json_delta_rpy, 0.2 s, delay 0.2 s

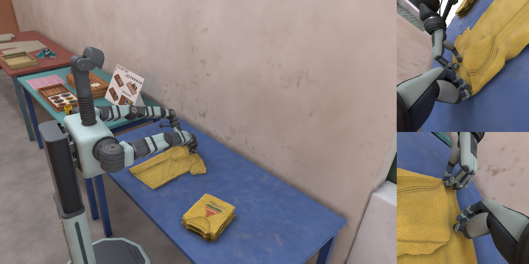R 651 81 13, 0 11 -99, 73 68 8, 8, tips 13 31 103, 17 51 105, 3 51 105, -11 46 103. L 639 197 18, -3 -3 -100, -25 97 -3, 0, tips 12 -35 104, 18 -47 105, 3 -47 105, -11 -58 104. Base. Camera -253 -1327 1151, 48 71 -51, 83 -55 2

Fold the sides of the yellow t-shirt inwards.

{"right": {"grip": 0.12}, "left": {"grip": 0.21, "thumb": {"thumb_x": 0.1, "thumb_y": -4.9, "thumb_z": 0.3}, "index": {"index_x": 1.7, "index_y": 4.3, "index_z": 1.4}, "middle": {"middle_x": -1.7, "middle_y": 5.0, "middle_z": 1.4}, "ring": {"ring_x": 0.4, "ring_y": 0.2, "ring_z": -1.5}}}
